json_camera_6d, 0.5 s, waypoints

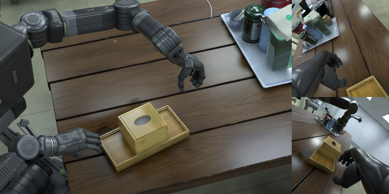R -181 160 1492, 40 48 78, 80 -60 -4, 45, tips 15 17 124, 21 77 126, 4 77 125, -12 77 122, -28 80 109. L 146 -37 1624, -7 78 63, -86 27 -43, 41, tips 15 -18 124, 21 -75 125, 4 -75 125, -12 -76 121, -28 -78 109. Camera 2077, -5 -68 -73
{"right": {"position": [-0.181, 0.160, 1.492], "rotation": [-0.447, -0.644, 0.621, 0.802, -0.596, -0.041], "gripper": 0.045, "thumb": [0.015, 0.017, 0.124], "index": [0.021, 0.077, 0.126], "middle": [0.004, 0.077, 0.125], "ring": [-0.012, 0.077, 0.122], "little": [-0.028, 0.080, 0.109]}, "left": {"position": [0.146, -0.037, 1.624], "rotation": [0.502, 0.571, -0.650, -0.862, 0.269, -0.429], "gripper": 0.041, "thumb": [0.015, -0.018, 0.124], "index": [0.021, -0.075, 0.125], "middle": [0.004, -0.075, 0.125], "ring": [-0.012, -0.076, 0.121], "little": [-0.028, -0.078, 0.109]}}

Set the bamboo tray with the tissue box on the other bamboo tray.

{"right": {"position": [-0.187, 0.162, 1.477], "rotation": [-0.415, -0.656, 0.630, 0.816, -0.575, -0.061], "gripper": 0.045, "thumb": [0.015, 0.017, 0.124], "index": [0.021, 0.077, 0.126], "middle": [0.004, 0.077, 0.125], "ring": [-0.012, 0.077, 0.122], "little": [-0.028, 0.080, 0.109]}, "left": {"position": [0.152, -0.055, 1.618], "rotation": [0.502, 0.571, -0.649, -0.862, 0.270, -0.429], "gripper": 0.041, "thumb": [0.015, -0.019, 0.124], "index": [0.021, -0.075, 0.125], "middle": [0.004, -0.075, 0.125], "ring": [-0.012, -0.076, 0.121], "little": [-0.028, -0.078, 0.109]}}
